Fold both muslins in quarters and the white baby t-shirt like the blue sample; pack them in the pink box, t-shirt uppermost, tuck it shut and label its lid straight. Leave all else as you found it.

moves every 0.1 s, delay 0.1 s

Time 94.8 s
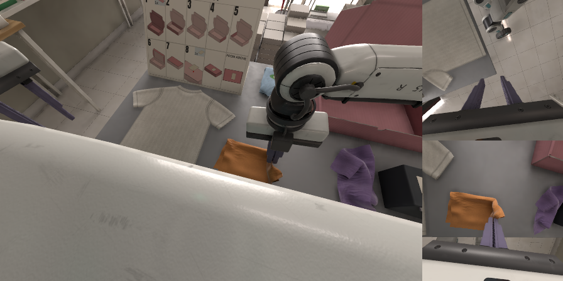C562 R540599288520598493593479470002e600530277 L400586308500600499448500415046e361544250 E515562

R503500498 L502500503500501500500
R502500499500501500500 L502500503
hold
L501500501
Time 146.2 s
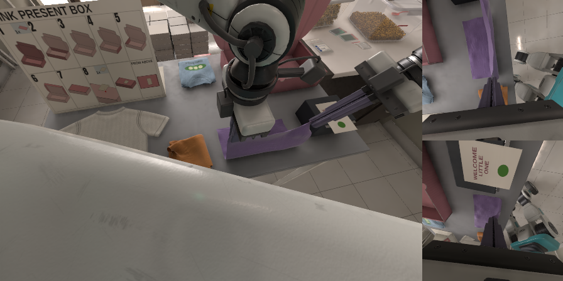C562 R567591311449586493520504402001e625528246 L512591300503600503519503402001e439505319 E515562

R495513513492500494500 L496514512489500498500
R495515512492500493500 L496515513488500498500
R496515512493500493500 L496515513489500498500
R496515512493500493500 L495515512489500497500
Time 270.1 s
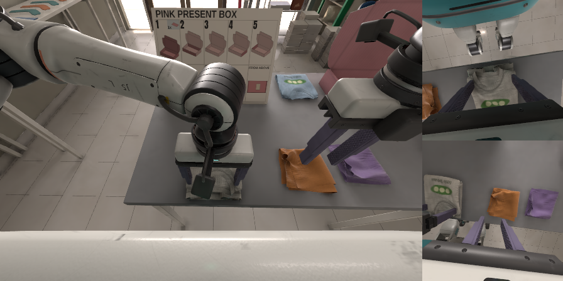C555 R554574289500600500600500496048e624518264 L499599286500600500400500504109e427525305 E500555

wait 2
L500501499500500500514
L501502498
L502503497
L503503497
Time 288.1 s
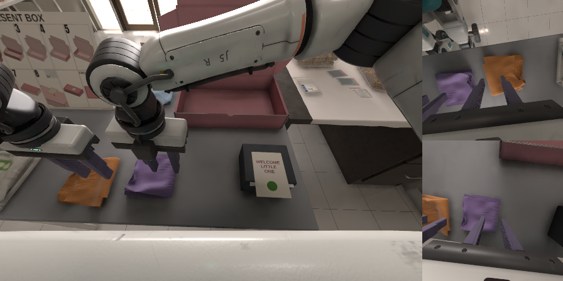C555 R468597294495600501600505494045e545516302 L425597291495600500400495506046e363534254 E500555

R500518500 L500518500e500502500
R500515500 L500515500
R500512500 L500512500
R501508500 L500508500
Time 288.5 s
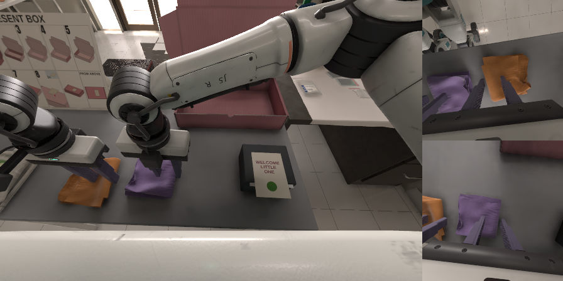C555 R468605294494600500600506494045e545520303 L425605291495600500400495506046e363536254 E500555

R500504500 L500504500
R500502500 L500502500
hold
hold
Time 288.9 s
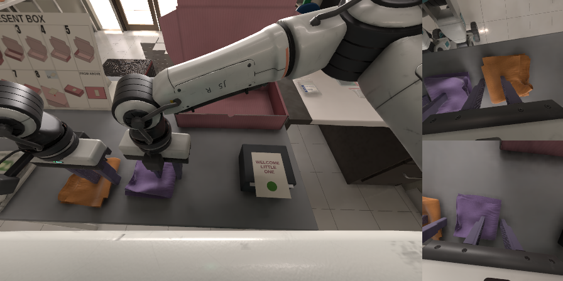C555 R468606294494600500600506494045e545521303 L425606291495600500400495506046e363537254 E500555

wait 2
R500502500 L500501500
R500503500 L500502500
R500503500 L500502500
R499504500
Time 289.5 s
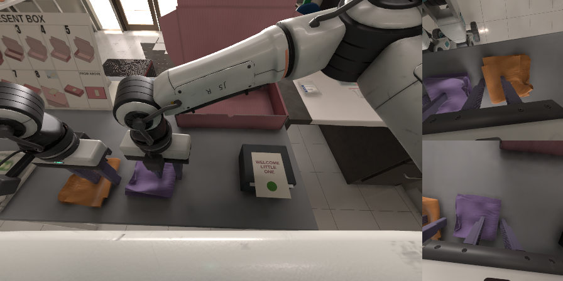C555 R468607294494600500600506494045e545521303 L425607291495600501400495506046e363537254 E500555

L500501500
L500503500
hold
R499503500 L499504500
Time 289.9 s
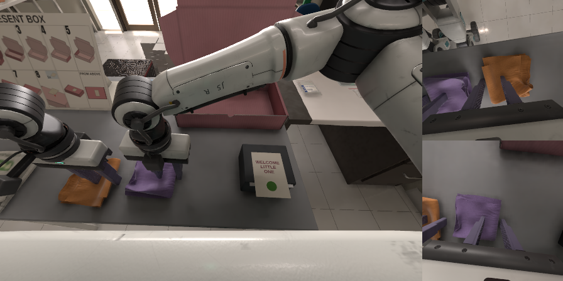C555 R468607295495600501600505494045e544521303 L425607291495600501400495506046e363537254 E500555

L499503500
R499503500500500501496 L499503500500500501496
R498503500 L498503500
R497503500500500501492 L497503500500500502492
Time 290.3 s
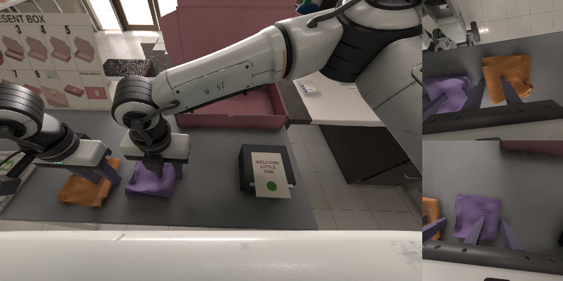C555 R468607295495600500600505494045e544521303 L425607291495600501400495506046e363537253 E500555

R496503500 L496503500
R496503501500500502488 L495503500500500502488
R494503501 L494503501
R494503501500500502495 L494503501500500502495
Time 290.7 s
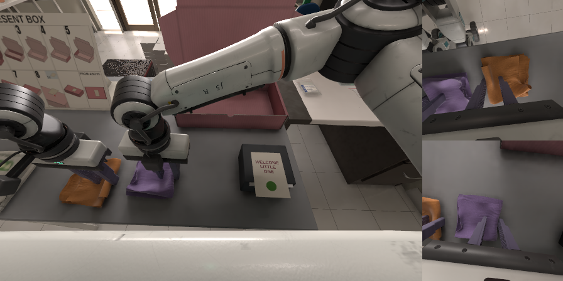C555 R468607295494600500600506494034e544522303 L424607291494600501400494506035e363537253 E500555

R494503500500500503500 L494503500
R495502500500500503496 L494503500500499502495
R494502500 L494503500500499503500
R494502500500500502495 L494503500500500503495
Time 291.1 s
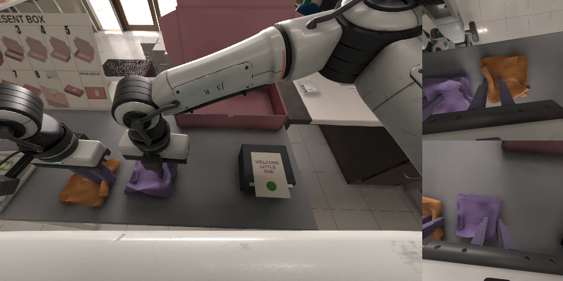C555 R467607295493600500600507494026e544522303 L424607291493600501400493505027e363537253 E500555

R495503500 L494503501
R496503501500500501496 L494502500500500501496
R495502501 L493502500
R495503500500499501495 L495502500500500501495
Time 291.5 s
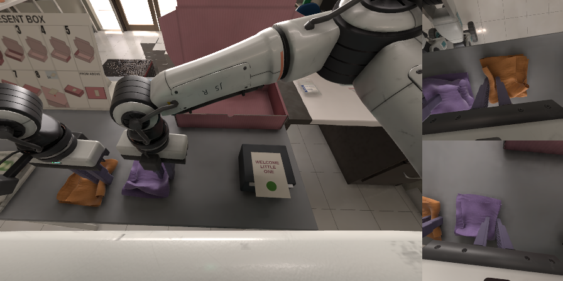C555 R466607295492600500599508494019e543522303 L422607291492600501400492505019e363537252 E500555

R497503500
R498503500 L498503500
hold
R499503500500500500493 L499503500499500500493
R499503500500500500493 L499503500499500500493
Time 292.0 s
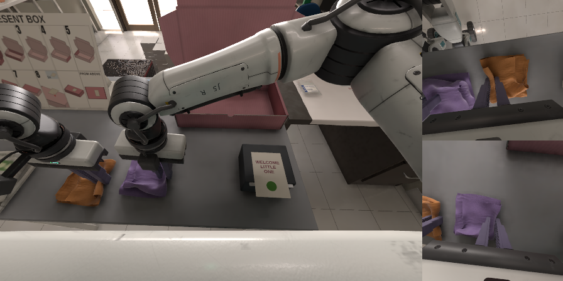C555 R465607295491600500599509495009e543522303 L421607291492600501400492505012e363537252 E500555

L499503500500500500494
R499504500 L499503500500500500494
L499502500500500500494
R500504500 L499503500
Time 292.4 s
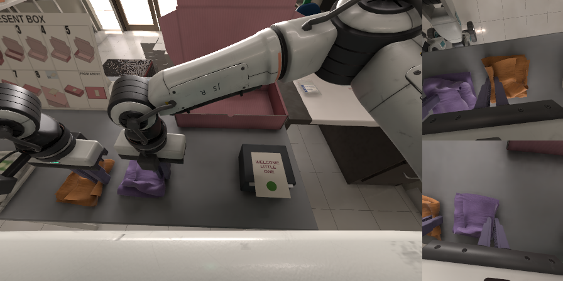C555 R464607295491600501599509495009e543522303 L421607291492600501400491505011e363537252 E500555

L499503499500501500495
L499503499499501500495
L499503500499500500495
hold
